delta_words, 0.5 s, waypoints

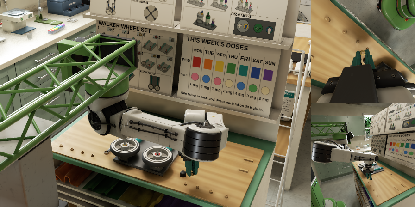R 146 978 1284, 1 100 0, -91 1 -40, 16. Base. Camera 1059, 0 47 88, 100 -1 0

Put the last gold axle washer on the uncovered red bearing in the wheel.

R left 104 up 44 away 88 tipaway 0 close 15 B500500500
